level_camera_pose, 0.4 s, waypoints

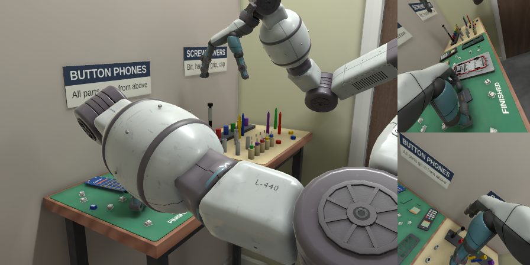R 80 88 1081, 0 100 0, -87 0 49, 119, tips 21 -14 152, 30 130 154, 6 130 155. L -121 341 693, 0 100 0, -22 0 -98, 25, tips 24 -26 133, 25 -90 135, 9 -54 92. Camera 1146, 0 25 97, 100 1 0
R520522520500600500413500549119t500500500i500500500m500500500 L470585423500600500478500402025t500500500i500500500m500500500

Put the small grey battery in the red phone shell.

L470585423500600500478500402017t500495500i501506500m500500499
